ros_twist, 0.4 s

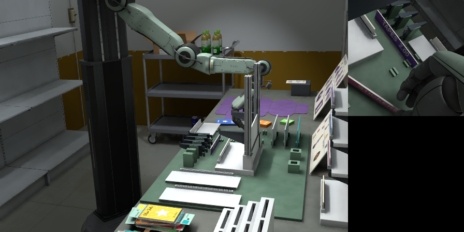R 586 314 72, 11 18 -98, -52 -83 -21, 15, tips 19 39 148, 30 73 150, 8 73 150, -13 49 80. Base. Camera 1916 -996 705, -79 54 -30, 58 81 -5

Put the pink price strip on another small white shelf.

twist: {linear: {x: 0.000, y: 0.001, z: -0.020}, angular: {x: 0.00, y: 0.00, z: 0.00}}
gripper: {position: 0.015}
thumb: {thumb_x: 0.000, thumb_y: 0.000, thumb_z: 0.000}
index: {index_x: 0.000, index_y: 0.000, index_z: 0.000}
middle: {middle_x: 0.000, middle_y: 0.000, middle_z: 0.000}
ring: {ring_x: 0.000, ring_y: 0.000, ring_z: 0.000}
cmd_vel: {linear: {x: 0.000, y: 0.000}, angular: {z: 0.000}}
